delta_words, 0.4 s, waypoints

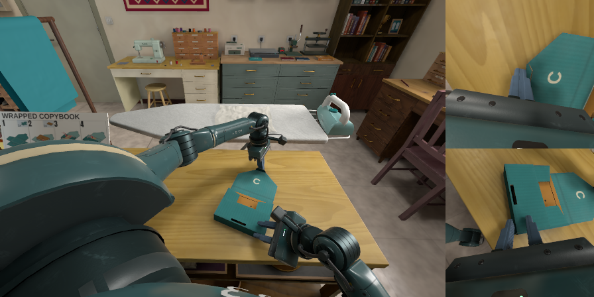R 108 499 258, -49 70 52, 42 -34 84, 23. L 159 523 534, 18 98 -10, -50 0 -87, 0. Base. Head 44 38. Camera 539, 0 62 78, 100 0 0

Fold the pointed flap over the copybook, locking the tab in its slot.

R right 2 down 12 near 1 tipnear 1 tipright 1 close 3 L left 3 up 1 near 1 tipnear 9 ccw 1 tipright 16 B500500500
